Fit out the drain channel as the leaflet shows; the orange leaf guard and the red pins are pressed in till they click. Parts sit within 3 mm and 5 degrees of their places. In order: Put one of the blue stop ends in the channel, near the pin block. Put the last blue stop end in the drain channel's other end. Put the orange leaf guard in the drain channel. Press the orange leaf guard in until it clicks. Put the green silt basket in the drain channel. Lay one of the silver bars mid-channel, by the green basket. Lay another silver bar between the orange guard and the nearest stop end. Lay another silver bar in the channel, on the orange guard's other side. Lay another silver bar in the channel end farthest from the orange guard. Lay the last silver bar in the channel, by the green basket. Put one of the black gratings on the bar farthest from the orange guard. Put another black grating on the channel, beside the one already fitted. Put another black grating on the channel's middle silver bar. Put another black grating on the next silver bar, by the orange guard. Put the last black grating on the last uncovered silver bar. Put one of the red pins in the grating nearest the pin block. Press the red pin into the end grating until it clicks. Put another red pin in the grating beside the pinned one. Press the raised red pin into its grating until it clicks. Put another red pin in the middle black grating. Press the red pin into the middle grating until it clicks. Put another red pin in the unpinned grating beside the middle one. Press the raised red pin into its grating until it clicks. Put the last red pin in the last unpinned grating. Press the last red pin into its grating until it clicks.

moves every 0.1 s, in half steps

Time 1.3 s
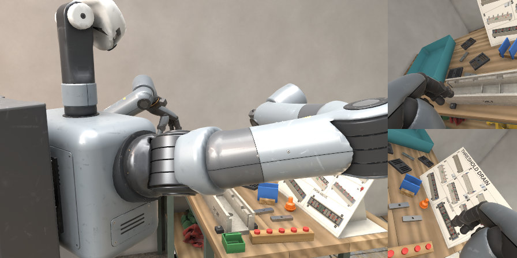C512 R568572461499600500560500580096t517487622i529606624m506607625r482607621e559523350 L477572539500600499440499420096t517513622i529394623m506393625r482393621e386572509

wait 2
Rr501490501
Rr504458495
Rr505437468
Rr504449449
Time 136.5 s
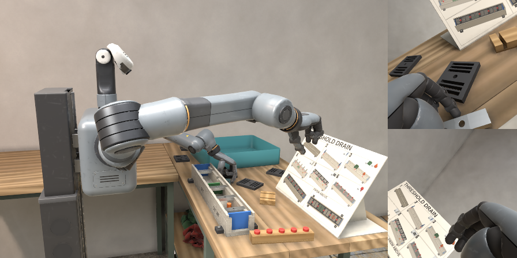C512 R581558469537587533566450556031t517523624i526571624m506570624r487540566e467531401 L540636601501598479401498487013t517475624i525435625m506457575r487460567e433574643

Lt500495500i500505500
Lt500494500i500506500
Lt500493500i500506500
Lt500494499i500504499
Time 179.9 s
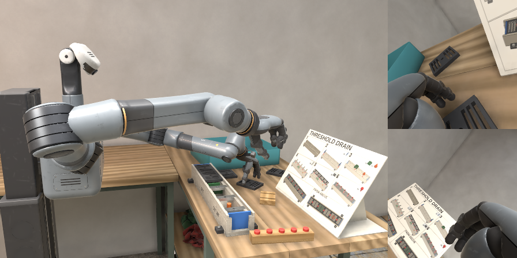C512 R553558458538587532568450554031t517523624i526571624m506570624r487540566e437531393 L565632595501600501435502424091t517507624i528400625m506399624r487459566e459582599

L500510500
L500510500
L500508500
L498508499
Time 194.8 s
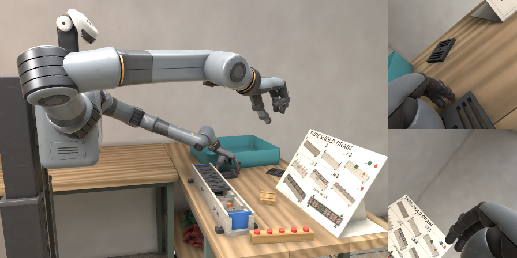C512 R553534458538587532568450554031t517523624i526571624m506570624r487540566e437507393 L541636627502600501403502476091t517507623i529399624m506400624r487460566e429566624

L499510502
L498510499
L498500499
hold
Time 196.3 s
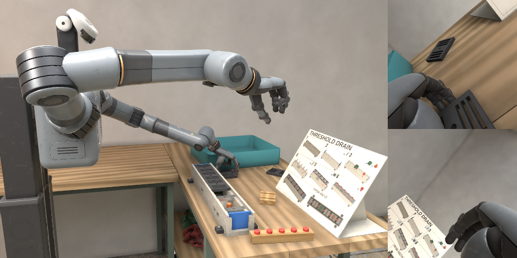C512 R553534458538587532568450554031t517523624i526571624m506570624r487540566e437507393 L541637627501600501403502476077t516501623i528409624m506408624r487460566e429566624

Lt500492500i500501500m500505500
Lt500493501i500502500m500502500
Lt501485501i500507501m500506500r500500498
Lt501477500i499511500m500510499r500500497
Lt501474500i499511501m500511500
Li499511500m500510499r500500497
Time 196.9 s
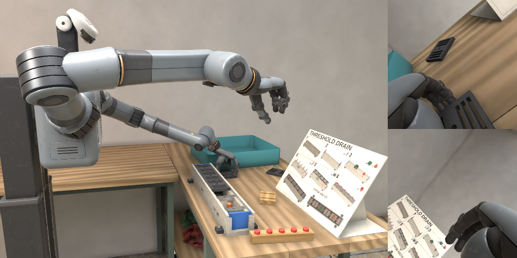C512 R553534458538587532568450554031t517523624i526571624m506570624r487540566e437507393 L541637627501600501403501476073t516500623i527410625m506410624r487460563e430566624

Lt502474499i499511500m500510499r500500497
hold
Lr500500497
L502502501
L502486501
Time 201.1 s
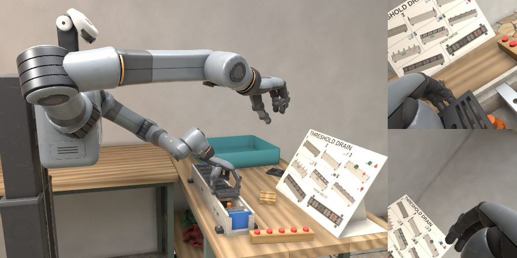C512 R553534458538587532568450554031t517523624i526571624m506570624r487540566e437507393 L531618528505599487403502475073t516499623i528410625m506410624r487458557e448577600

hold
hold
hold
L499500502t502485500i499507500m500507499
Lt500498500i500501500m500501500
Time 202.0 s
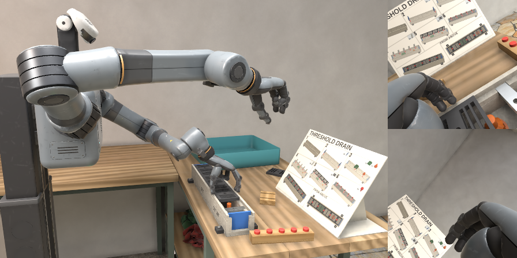C512 R553534458538587532568450554031t517523624i526571624m506570624r487540566e437506393 L530617528505599487403502475077t516501623i528408625m506407624r487458557e448577600

Lt500506500i501493500m500494500r500501505
Lt501504500r500502506
Li500498500r500501506
Lt500499500
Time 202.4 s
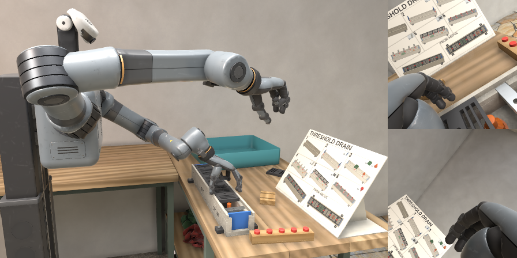C512 R553534458538587532568450554031t517523624i526571624m506570624r487540566e437506393 L530617528505599487403502475088t517506623i528401625m506402624r487460563e448577600

Lr500500503
hold
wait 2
L499474502
L497448510500498500500t500501500i500499500m500498500
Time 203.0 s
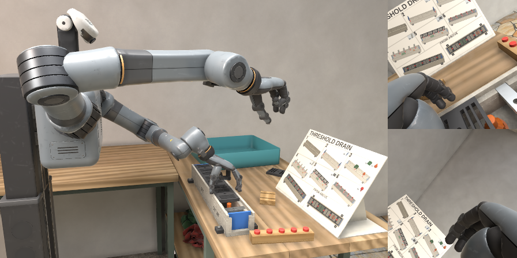C512 R553534458538587532568450554031t517523624i526571624m506570624r487540566e437506393 L530615528505599487403502475087t516505623i528402625m506402624r487460566e448577600

L490440546502492501500t500502500i500498500
L483448585503484503500e476478553
L478468612502478504500e458480564
L476486624500476503500e444488565
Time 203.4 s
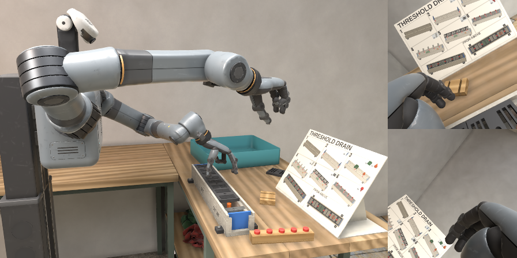C512 R553534457538587532568450554031t517523624i526571624m506570624r487540566e437506393 L527605544505599488406501465091t516507623i528400625m506400624r487460566e443572610

L475496625503476503500e438490560
L476496627503476503500e436484556
L476496624503476503500e436478553
L475498625503474503500e437474549
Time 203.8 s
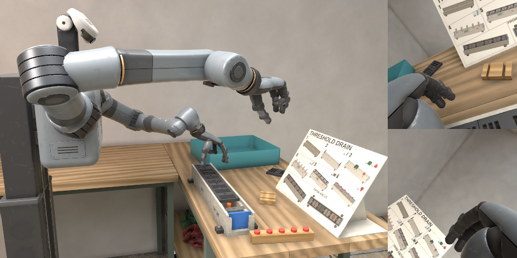C512 R553534458538587532568450554031t517523624i526571624m506570624r487540566e437506393 L521604572506599491414500448091t516507623i528400625m506400624r487460566e429569623

L476496627503474503500
L476496627502476504500
L475498625502476504500
L476498624503476503500e445466527
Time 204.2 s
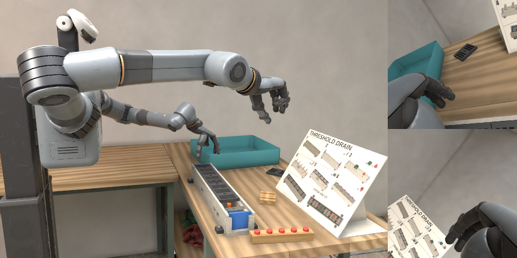C512 R553534458538587532568450554031t517523624i526571624m506570624r487540566e437507393 L516603600505600493426499433091t516507623i528400625m506400624r487460566e415563631

L477496625503476503500e451460524
L477496625503476503500e458462519
L476498624503474503500e461468514
L476498627503474503500e467470511
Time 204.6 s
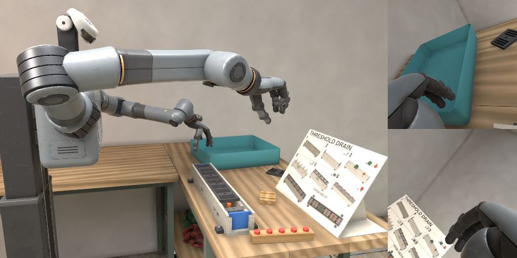C512 R553534458538587532568450554031t517523624i526571624m506570624r487540566e437506393 L510602628504600495440499420091t516507623i528400625m506400624r487460566e405555636

L476496627503476503500e474472509
L476496627503476503500e479478506
L476496624503476503500e486482504
L476496624503476503500e493488502
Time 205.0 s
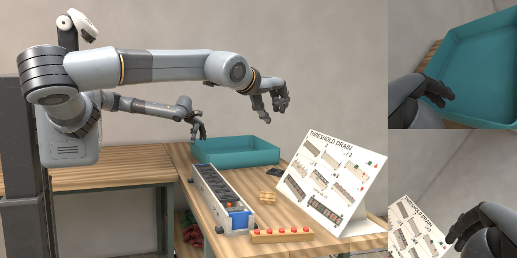C512 R553533458538587532568450554031t517523624i526571624m506570624r487540566e437506393 L505601656503600498455499410091t516507623i528400625m506400624r487460566e400550637

L476496624503474503500e504494501
L476496627503474503500e511500499
L477496625503476503500e518504497
L480498619504478501500e531506498
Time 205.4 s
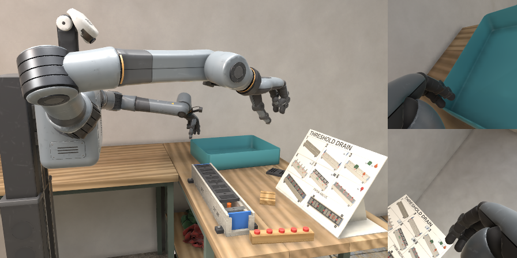C512 R553534458538587532568450554031t517523624i526571624m506570624r487540566e437506393 L499600684501600499473500404091t516507623i528400625m506400624r487460566e403549637

L482498605504480501500e532504496
L484498586502482501500
L488498566502486501500
L492500546504490501500
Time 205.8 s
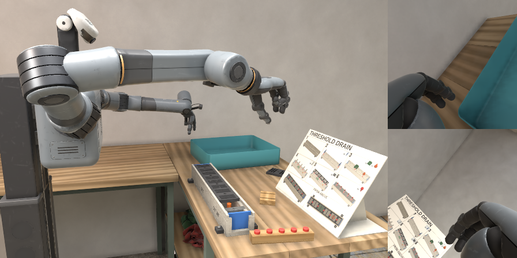C512 R553534458538587532568450554031t517523624i526571624m506570624r487540566e437506393 L495600704500600500486500401091t516507623i528400625m506400624r487460566e410550636

L495500525
L499500507
L500498500500500500500
hold
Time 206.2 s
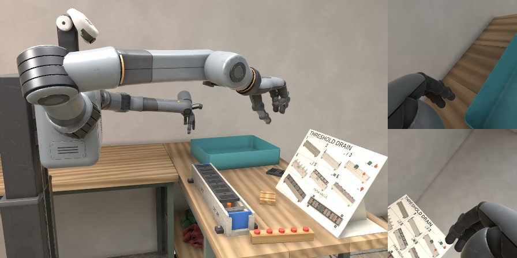C512 R553534458538587532568450554031t517523624i526571624m506570624r487540566e437506393 L494600707500600501489501401091t516507623i528400625m506400624r487460566e412551636

hold
hold
hold
L500500500 B504500499
B516500497
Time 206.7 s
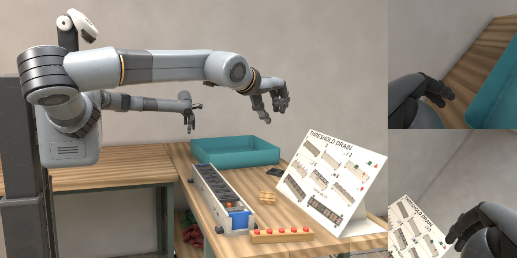C512 R553533458539587532568450554031t517523624i526571624m506570624r487540566e438506393 L495600707500600501489501401091t516507623i528400625m506400624r487460566e413551636

B532500493
B544500489
B549499488
B545499489
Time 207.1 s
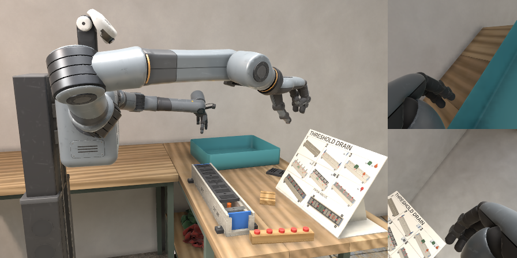C512 R569534457539587530569450552031t517523624i526571624m506570624r487540566e451506396 L517600708500600501486501401091t516507623i528400625m506400624r487460566e433551639

B534500493
B517500498
B503500495
B498500484
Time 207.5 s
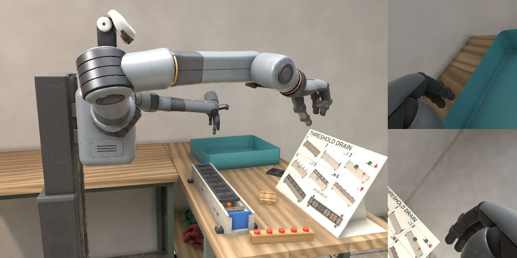C512 R578534457539587530570451551031t517523624i526571624m506570624r487540566e459507397 L531601708499600501484501401091t516507623i528400625m506400624r487460566e444551640

B499500468
R504502495 L507500495 B500500452
R511508493 L514504493 B500500441
B500500433
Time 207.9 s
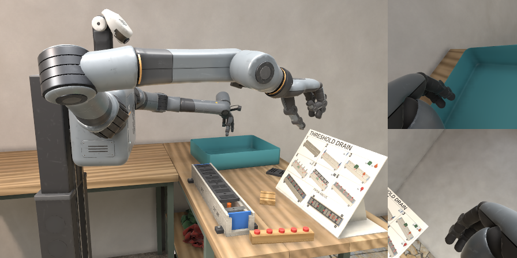C512 R568534436543587524576451542031t517523624i526571624m506570624r487540566e443506393 L554600692500600501472501404091t516507623i528400625m506400624r487460566e460551635

R494498498 L498496499 B500500429
B500500428
R496498499 B500500430
R503500500 B500500436
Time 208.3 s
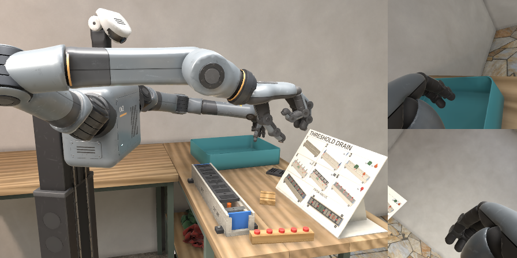C512 R547533405548587515583450524031t517523624i526571624m506570624r487540566e416506390 L589600658501600501452501412091t516507623i528400625m506400624r487460566e486551623

B500500445
L499500502 B500500457
B500500470
R499498504 L496500505 B500500485
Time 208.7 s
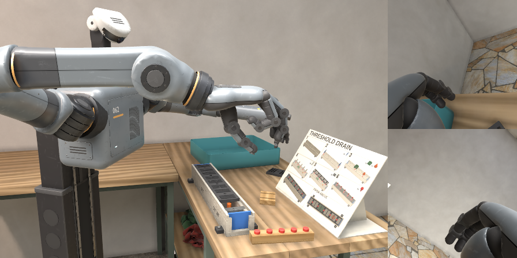C512 R531534387549587508586450512031t517523624i526571624m506570624r487540566e399506391 L608600631501600501440501420091t516507623i528400625m506400624r487460566e501551612

R503500505 L496502507
hold
L502500501
hold
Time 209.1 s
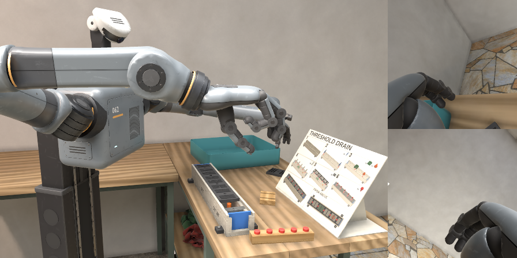C512 R531534387549587508586450512031t517523624i526571624m506570624r487540566e399507391 L608600632501600501439501420091t516507623i528400625m506400624r487460566e501551612

hold
hold
hold
hold
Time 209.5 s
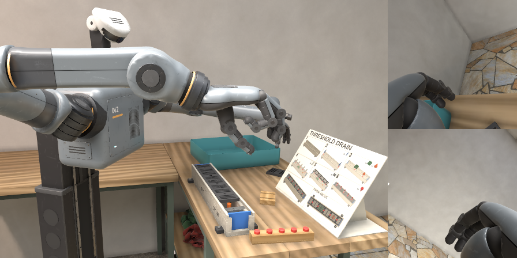C512 R531534387549587508586450512031t517523624i526571624m506570624r487540566e399506391 L608600631501600501439501420091t516507623i528400625m506400624r487460566e501551612

L496524507
L491550511500498500500
L494572508
L497584503
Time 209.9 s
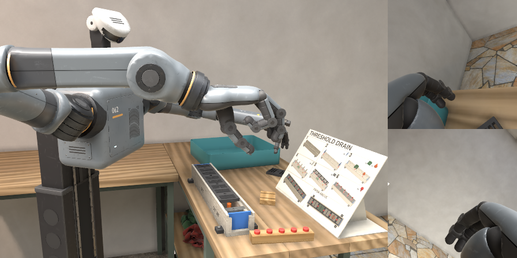C512 R531534387549587508586450512031t517523624i526571624m506570624r487540566e399506391 L607609633501600501440501420091t516507623i528400625m506400624r487460566e500555611

L499590502
L500584500
L500568500501500498500
L500544500
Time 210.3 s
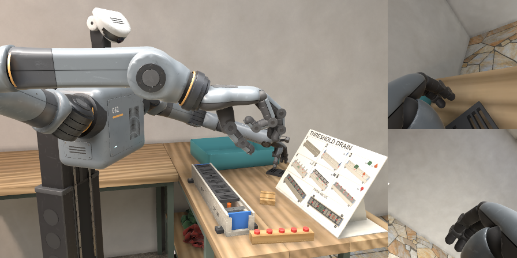C512 R531534387549587508586450512031t517523624i526571624m506570624r487540566e398506391 L607627633501600501440501420091t516507623i528400625m506400624r487460566e502563606

L500522500
hold
hold
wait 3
L499500502
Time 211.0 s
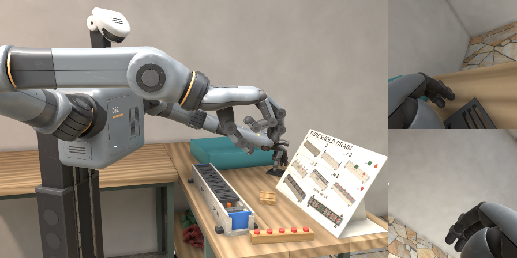C512 R531534387549587508586450512031t517523624i526571624m506570624r487540566e399506391 L607630633501600502440502420091t516507623i528400625m506400624r487460566e502564605

hold
L499500502
hold
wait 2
L500504500
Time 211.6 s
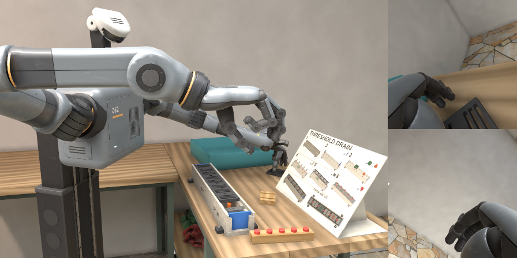C512 R531534387549587508586450512031t517523624i526571624m506570624r487540566e399506391 L607630633501600502440502420091t516507623i528400625m506400624r487460566e502564606

L498508499500498500500
L498510499
L499510502
L500510500
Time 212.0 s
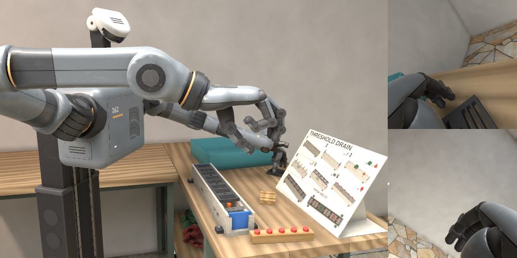C512 R531534387549587508586450512031t517523624i526571624m506570624r487540566e399506391 L606632633501600502441502419091t516507623i528400625m506400624r487460566e502565605

L500510500
L500510500
L498508499
L498508499
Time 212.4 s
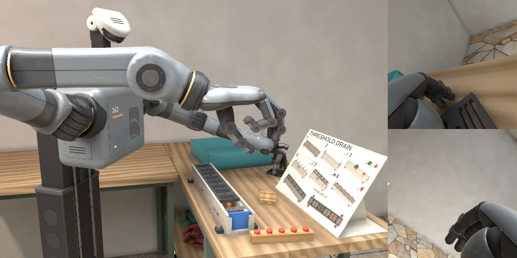C512 R531534387549587508586450512031t517523624i526571624m506570624r487540566e399506391 L606634633501600502441502419091t516507623i528400625m506400624r487460566e503566604

L500510500
L500510500
L500510500
L500510500
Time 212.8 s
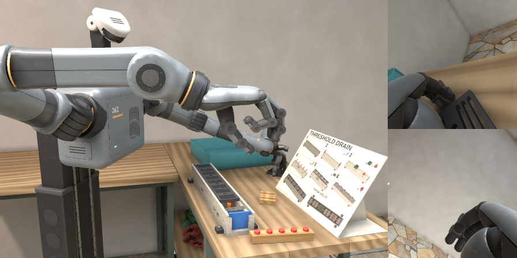C512 R531534387549587508586450512031t517523624i526571624m506570624r487540566e399506391 L606636633501600502441502419091t516507623i528400625m506400624r487460566e503567603

L500500500
Lt501500501m500499501
hold
hold
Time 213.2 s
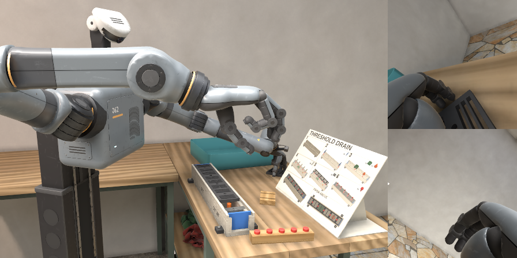C512 R531534387549587508586450512031t517523624i526571624m506570624r487540566e399506391 L607636633501600502441502419091t517507623i528400625m506400625r487460566e503567603

hold
hold
hold
L498502499t500498500i500503500m500502500
Lt500495500i499506500m500504500
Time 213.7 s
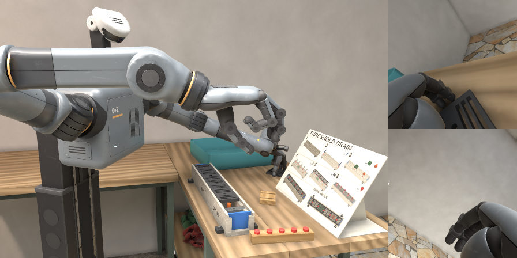C512 R531534387549587508586450512031t517523624i526571624m506570624r487540566e399506391 L606636633501600502441502419089t517506624i528402625m506399625r487460566e503567603

hold
Lt500496500i500505500m500505500
Lt500496500i500505500m500505500
Lt500495500i500505500m500505500
Lt500495500i500501500m500505500
Lt500495500i500499500m500505500
Lt500499500m500505500
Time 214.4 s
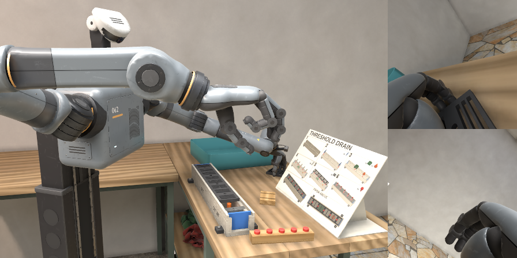C512 R531534387549587508586450512031t517523624i526571624m506570624r487540566e399506391 L606636633501600502441502419076t517500623i528408625m506408625r487460566e503567603

Lm500505500
Lt500494501i500503500m500502500
Lt500485501i499507501m500505500r500500498
Lt501476500i499511500m500509499r500500497
Lt501475499i499511500m500510499
Lm500510499r500500497
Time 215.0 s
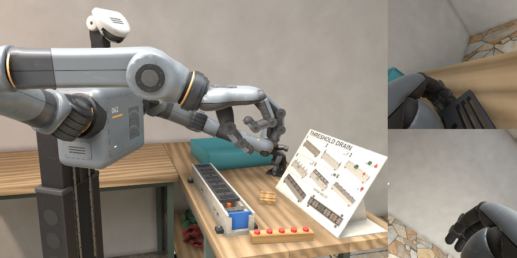C512 R531534387549587508586450512031t517523624i526571624m506570624r487540566e399506391 L606636633501600501441501419073t516498624i528409625m506409624r487460563e503567603

Lm500510499r500500497
hold
Lr500500497
hold
L502500501
